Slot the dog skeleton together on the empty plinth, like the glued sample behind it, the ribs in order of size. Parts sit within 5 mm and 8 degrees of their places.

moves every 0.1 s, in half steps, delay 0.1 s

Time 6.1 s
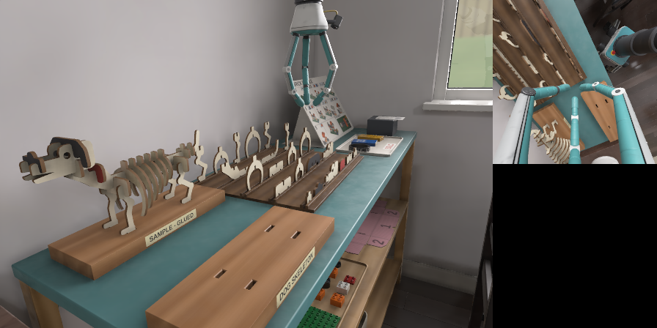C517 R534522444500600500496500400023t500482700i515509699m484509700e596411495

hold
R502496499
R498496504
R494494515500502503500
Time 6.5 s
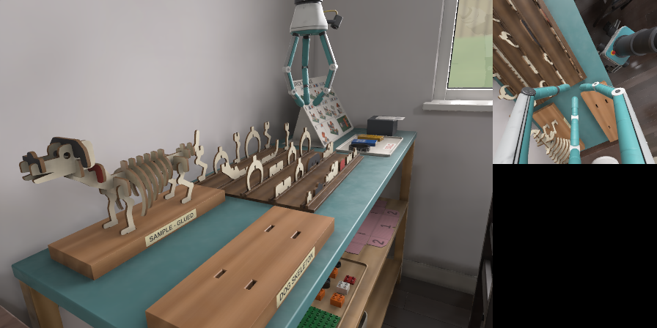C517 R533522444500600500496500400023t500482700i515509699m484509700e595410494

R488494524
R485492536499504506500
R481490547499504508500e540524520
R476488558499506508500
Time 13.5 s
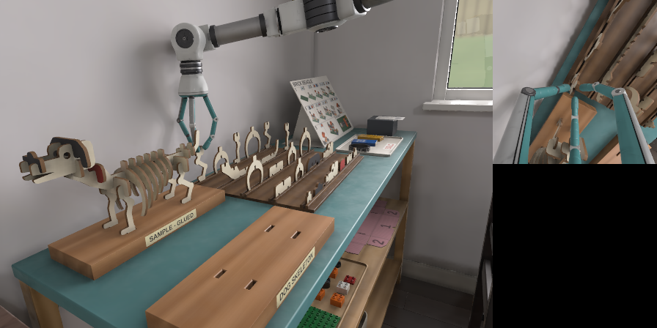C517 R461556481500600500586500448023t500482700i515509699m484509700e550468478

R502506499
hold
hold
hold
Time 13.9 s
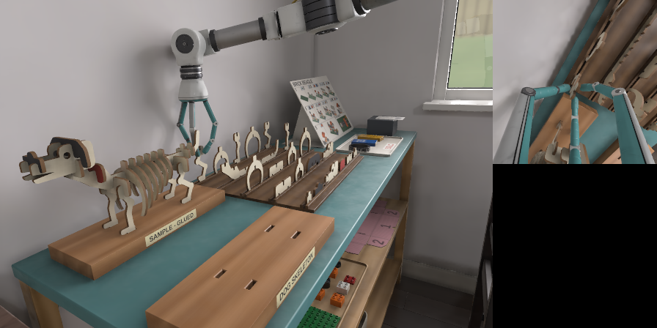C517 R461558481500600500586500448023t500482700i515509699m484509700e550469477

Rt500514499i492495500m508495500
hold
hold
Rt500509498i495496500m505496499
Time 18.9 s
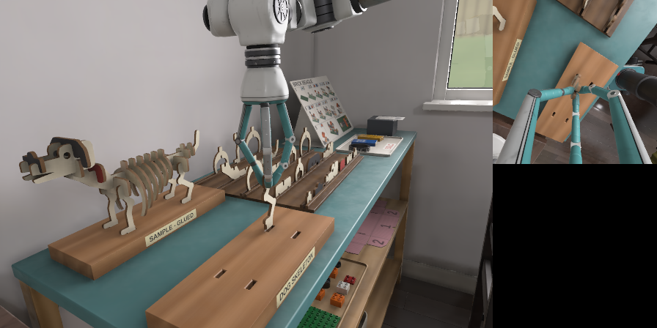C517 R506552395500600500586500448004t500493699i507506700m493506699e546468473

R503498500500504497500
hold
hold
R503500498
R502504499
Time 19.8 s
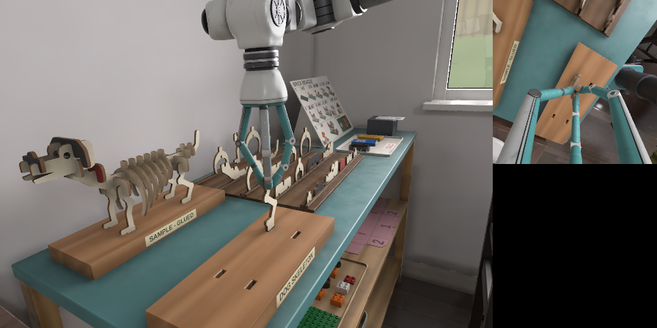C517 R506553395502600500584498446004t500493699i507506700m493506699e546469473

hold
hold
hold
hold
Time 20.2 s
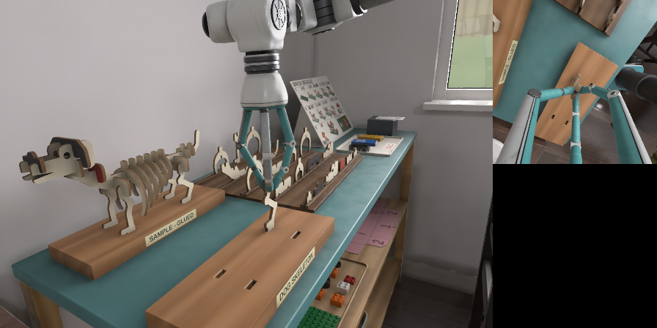C517 R507554395502600500584498446004t500493699i507506699m494506699e546470473

R502502499
hold
R502504499
R502506499
R502506499
R503506498
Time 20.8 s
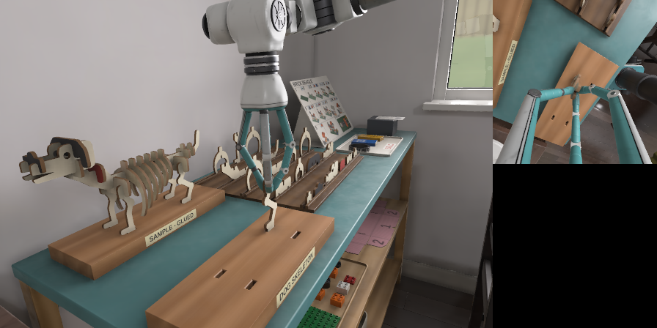C517 R507555395502600500584498446004t500493699i507506699m494506699e546470473

hold
hold
hold
R500504497
R500508497
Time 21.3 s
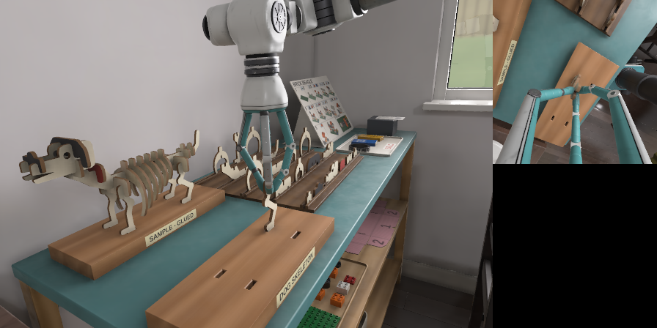C517 R507555395502600500584498446004t500493699i507506699m494506699e546470473

R502510499
R503510498
R503508498
hold
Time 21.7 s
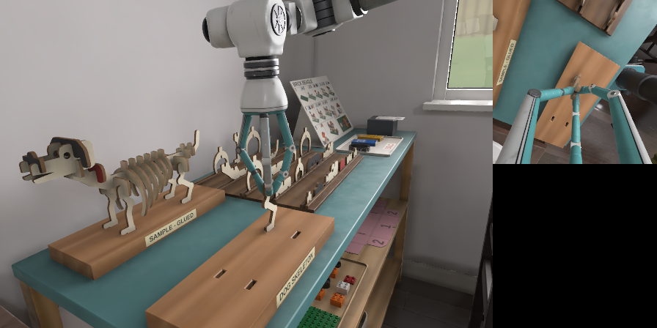C517 R506556395502600500584499446003t500493699i507506699m494506698e546470473

R502502499t500504500i501498501m498498502
R502500499t500507499i502497501m496496502
Rt500510499i503495502m494494503
Rt500514497i503492501m495491501
R503498498t500516494i502489499m497488499
Rt500518492i501487497m500486496
hold
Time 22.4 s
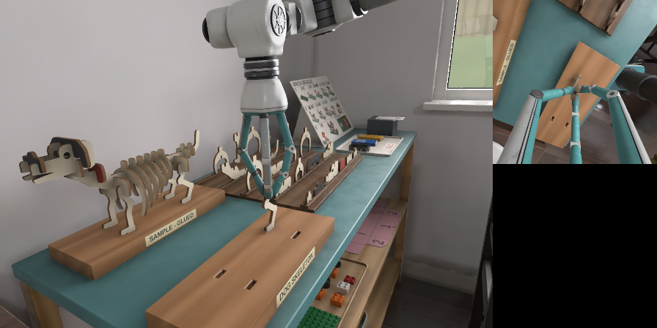C517 R507556395502600500584498446007t500493700i509506701m491507701e546471473

hold
Rt500502499i499498499m502498499
Rt500501500i500499500m501499500
R503498498t500501500i501500500m499500500
R505494496t500500499i502500500m498500500
R505476496t500499499i502501500m497500500
R503450498t500498500i503501500m497501500
R502416503t500494500i505502500m495502500
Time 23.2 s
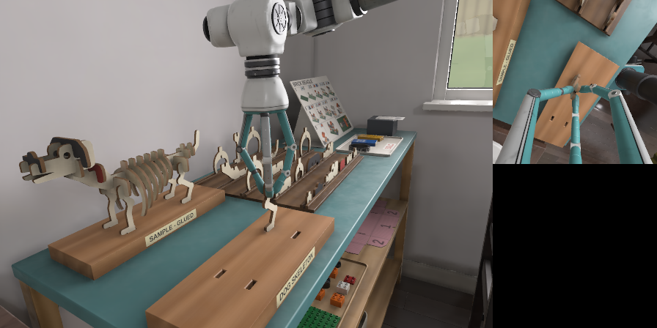C517 R507555395502600500584498446012t500490700i510508701m489508701e546470473

R499396516t500491499i506502499m494503499
R496410551t500494499i504501499m497501499
R490442590i501500499m500499499
R487476622i500499500e570476570
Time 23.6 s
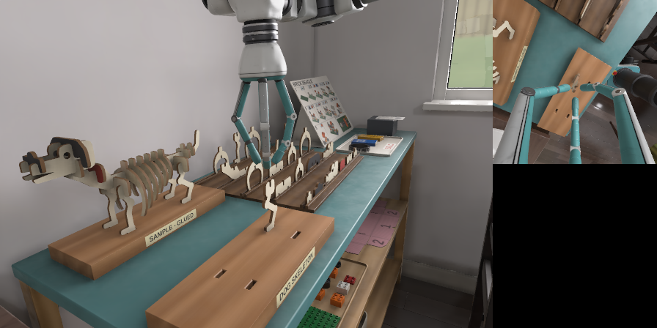C517 R506541399502600500584499446025t500482699i516510700m483510700e547465476

R485494639
R483502643
R484504645
R483506643
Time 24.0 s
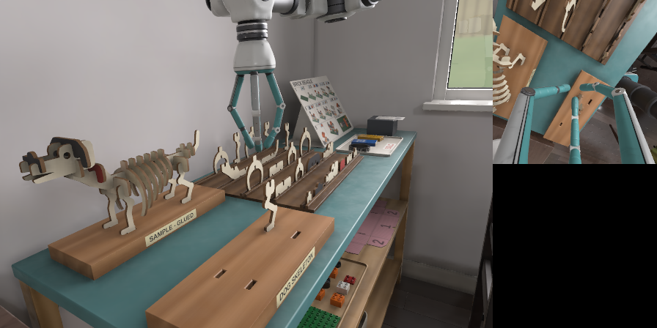C517 R503540421502600500584498446023t500482699i516509700m484509700e559462487

R485506642501498502500
R483506643
R484506645
R484506645e553492527
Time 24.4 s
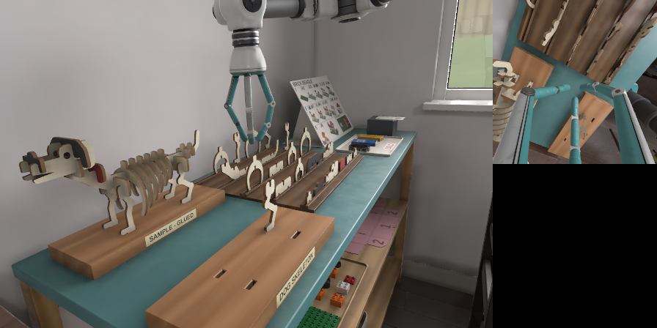C517 R500541444502600500585498447023t500482699i516509700m484509700e570461494

R484506645
R483506643
R483506643501498502500
R483504643
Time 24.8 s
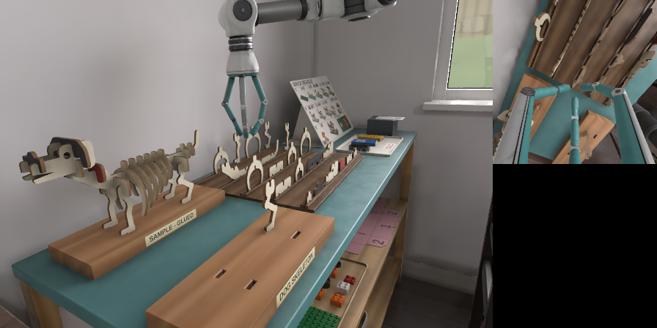C517 R496543467502600499585498447023t500482699i516509700m484509700e578460498

R484504645
R486504644
R486506644502500503500
R484506645
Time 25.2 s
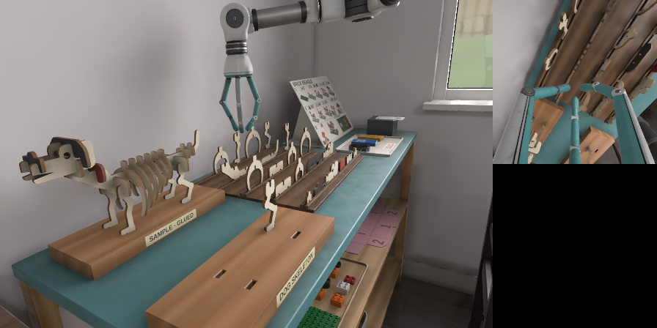C517 R493544491502600499585498448023t500482699i516509700m484509700e580460500

R485506642
R485506636501498502500
R487508622
R490518593
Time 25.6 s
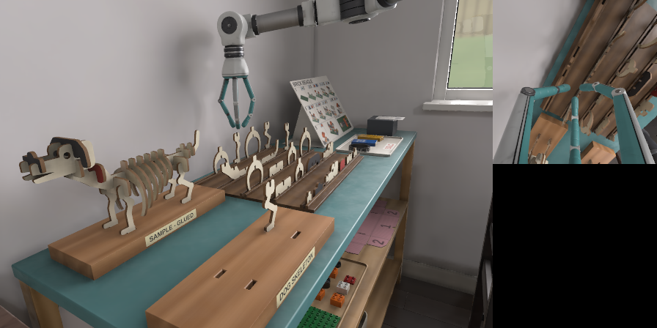C517 R489545513501600499586499448023t500482699i516509700m484509700e578461499

R495524559
R499522531
hold
hold
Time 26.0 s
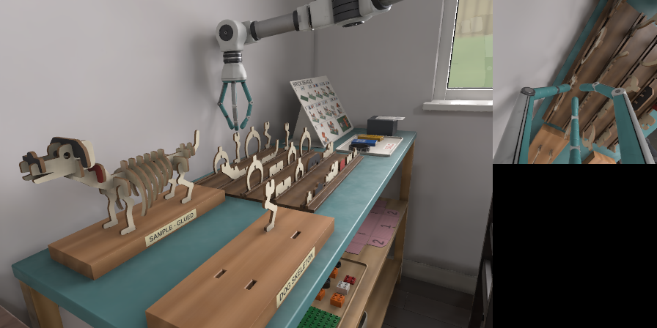C517 R488549524500600499586499449023t500482699i516509700m484509700e573463496

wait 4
R504496495
R504494495
hold
hold
hold
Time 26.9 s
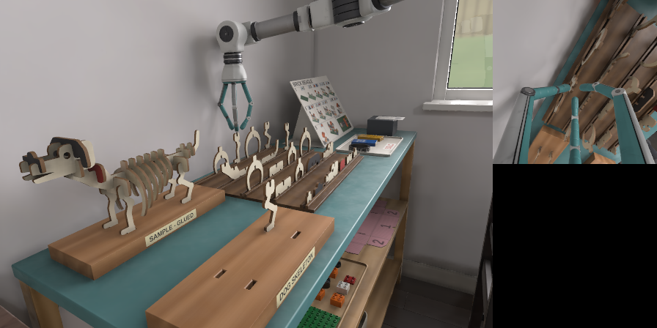C517 R488550524500600500586500449023t500482699i516509700m484509700e573464496

R502506496
R503518498
R503532498500502500500
R503540498
R500536497
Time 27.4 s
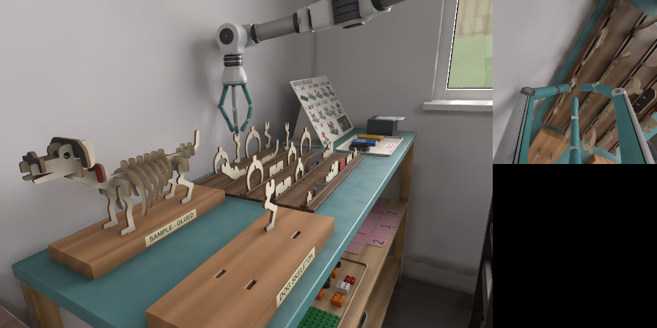C517 R488552524500600500586500449023t500482699i516509700m484509700e573465495

R500528497
hold
R502506499501500502500
R503500498
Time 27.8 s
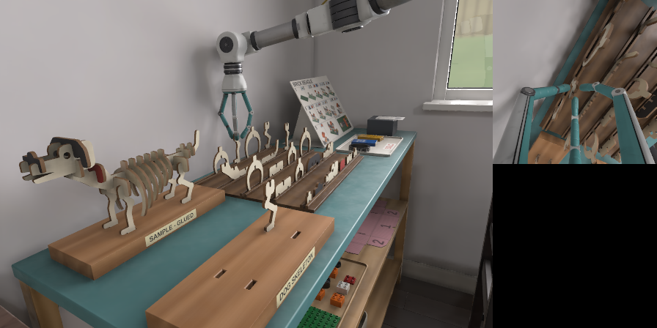C517 R488558524500600500585499448023t500482699i516509700m484509700e571467494

hold
hold
Rt500514499i492495500m508495500
hold
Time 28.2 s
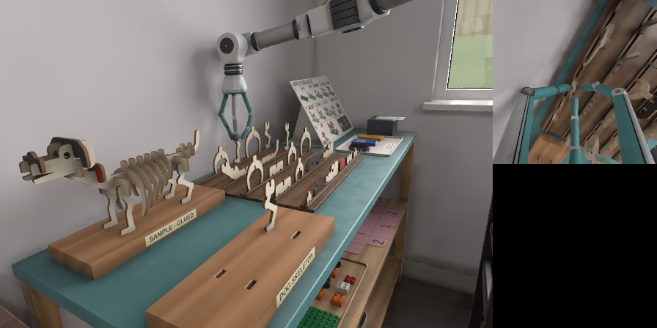C517 R487558524500600500585500448023t500482699i516509700m484509700e571467494

hold
Rt500509498i495496499m505496499
Rt500513497i493494498m507493498
Rt500516496i491491497m508491497
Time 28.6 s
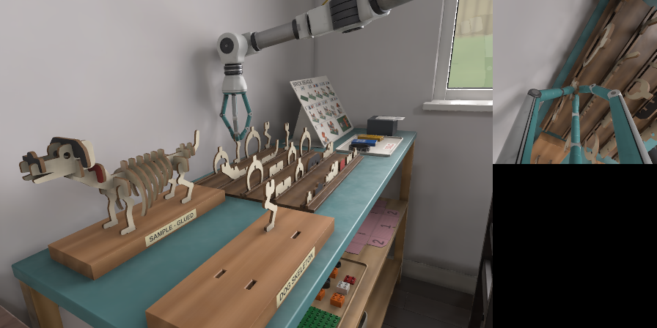C517 R488558524500600500585500448008t500493700i509507700m491507700e571467494

Rt500518494i491488496m508488496
Rt500520492i492485495m508485495
Rt500520491i493483493m508483493
hold
hold
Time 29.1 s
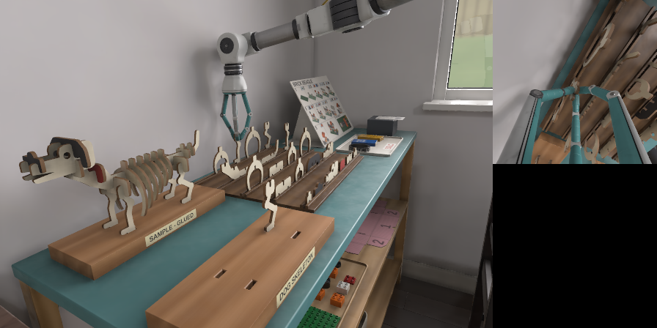C517 R488558524500600500585500448004t500494700i506507700m493507700e571467494

hold
hold
R504474495
R503448490
R503420470e510466510
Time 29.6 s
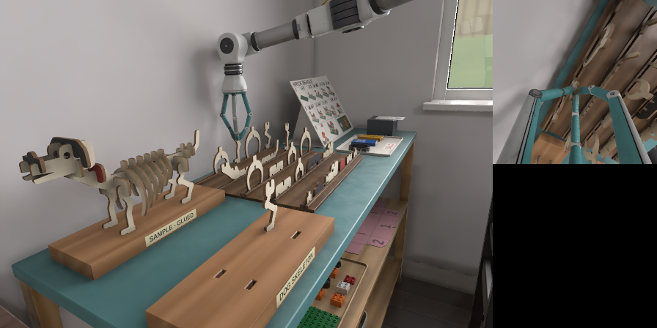C517 R488558524500600500585500448003t500493700i505506699m493506699e572467495

R501406444e512458513
R500416407
R500438380
R499464360
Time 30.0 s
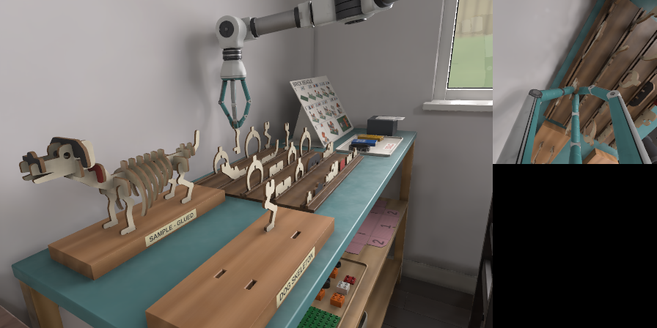C517 R487545518499600500585501448003t500493700i505506699m493506699e575461497

R499484350
R500496347
R500502344
R499504346
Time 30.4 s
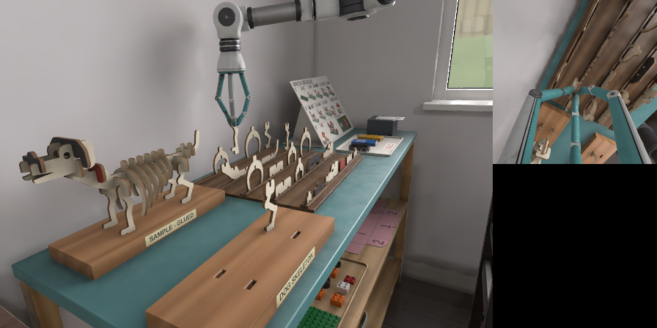C517 R487541495499600501585501448003t500493700i505506699m493506699e577459498

R499504346
R499504346
R500504347e458504477
R499504346
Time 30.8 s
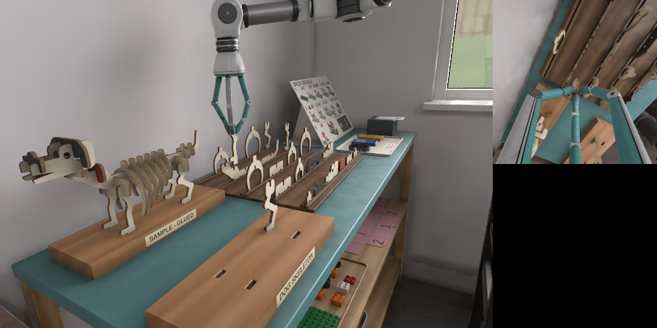C517 R487543471500600501585501448003t500493700i505506699m493506699e573461496

R499504346
R499502346
R500504347
R500504347
